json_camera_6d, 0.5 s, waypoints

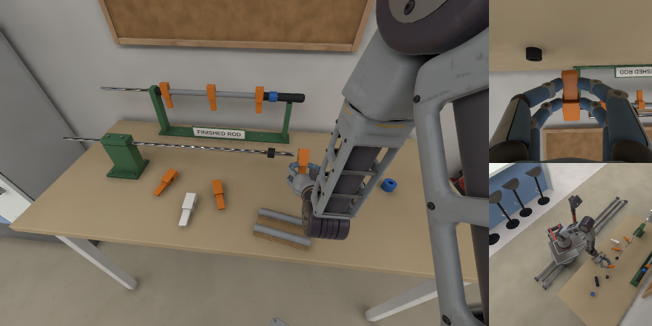R 186 26 649, 9 -36 93, -100 -7 7, 17, tips 19 -16 144, 18 16 144, -18 21 145, -18 -20 146. Base. Head 30 44. Camera 561, 0 -72 -69
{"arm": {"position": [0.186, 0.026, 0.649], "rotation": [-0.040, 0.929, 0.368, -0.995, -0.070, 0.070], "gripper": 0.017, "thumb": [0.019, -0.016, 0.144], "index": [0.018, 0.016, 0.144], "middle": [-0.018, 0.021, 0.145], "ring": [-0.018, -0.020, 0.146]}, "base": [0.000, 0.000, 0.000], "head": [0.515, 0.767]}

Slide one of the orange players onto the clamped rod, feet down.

{"arm": {"position": [0.186, 0.013, 0.639], "rotation": [-0.033, 0.874, 0.485, -0.994, -0.082, 0.079], "gripper": 0.002, "thumb": [0.019, 0.019, 0.121], "index": [0.018, -0.032, 0.107], "middle": [-0.018, -0.031, 0.105], "ring": [-0.018, 0.033, 0.104]}, "base": [0.000, 0.000, 0.000], "head": [0.515, 0.767]}
